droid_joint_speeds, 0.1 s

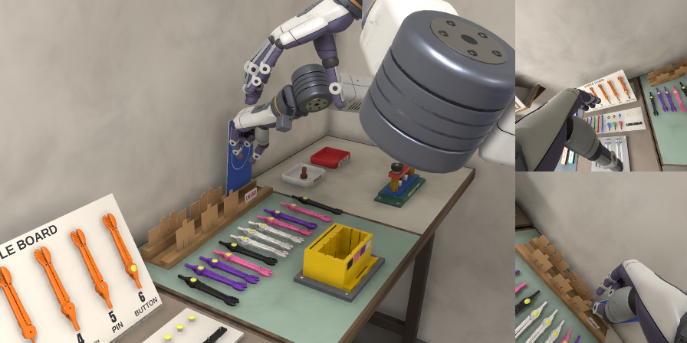R joints 50 47 -49 97 22 -76 43, 657 -333 196, 14 -27 -95, 98 -13 18, 4, tips 15 33 124, 16 60 125, 6 44 74, -10 40 66, -22 39 60. L joints 102 23 -74 106 69 -101 78, 522 20 432, 0 0 -100, -100 0 0, 96, tips 15 12 123, 21 -106 124, 4 -106 125, -13 -107 122, -28 -104 102. Torso joints 760. Base. Camera 444 787 643, 15 -91 -39, -98 -18 4

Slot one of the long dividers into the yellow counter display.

[-0.02, -0.13, 0.15, -0.10, 0.30, -0.16, 0.40, 0.96, 0.000, 0.000, 0.000, 0.000, 0.000, 0.000, 0.000, 0.000, 0.000, 0.000, 0.000, 0.000, 0.000, 0.000, 0.000, 0.00, 0.00, 0.00, 0.00, 0.00, 0.00, 0.00, 0.00, 0.000, 0.000, 0.000, 0.000, 0.000, 0.000, 0.000, 0.000, 0.000, 0.000, 0.000, 0.000, 0.000, 0.000, 0.000, 0.002, 0.000, 0.000, 0.00]
